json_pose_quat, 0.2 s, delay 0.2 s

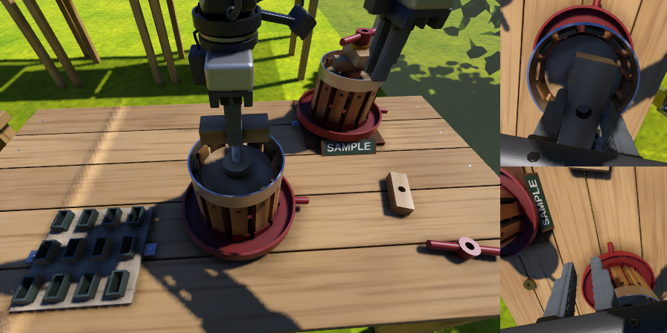R 457 -219 288, -1 0 -100, -100 0 1, 18. L 392 2 237, 0 0 -100, -100 0 0, 36. Base. Head -3 49. Camera 118 -5 465, 65 -4 -76, -6 -100 0
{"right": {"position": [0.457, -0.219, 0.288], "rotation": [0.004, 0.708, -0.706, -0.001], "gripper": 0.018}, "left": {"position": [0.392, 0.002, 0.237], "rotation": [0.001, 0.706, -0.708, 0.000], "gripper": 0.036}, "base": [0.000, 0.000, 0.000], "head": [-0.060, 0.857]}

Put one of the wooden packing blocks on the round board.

{"left": {"position": [0.393, 0.002, 0.185], "gripper": 0.000}, "head": [-0.062, 0.856]}
